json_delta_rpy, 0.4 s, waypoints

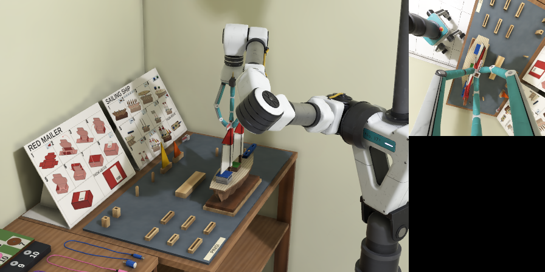R 265 -459 299, 2 -1 -100, 39 -92 2, 12, tips 0 -12 199, 12 5 199, -12 5 199. Base. Camera 1389 1097 1118, -50 -76 -41, -84 55 1

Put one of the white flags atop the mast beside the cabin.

{"arm": {"position": {"x": -0.1, "y": -0.2, "z": -0.2}, "grip": 0.09, "thumb": {"thumb_x": 0.0, "thumb_y": -2.1, "thumb_z": -0.1}, "index": {"index_x": 1.1, "index_y": 0.6, "index_z": 0.0}, "middle": {"middle_x": -1.2, "middle_y": 0.6, "middle_z": 0.1}}, "base": {"forward": 0.0, "left": -0.6, "turn_left": 0.0}}
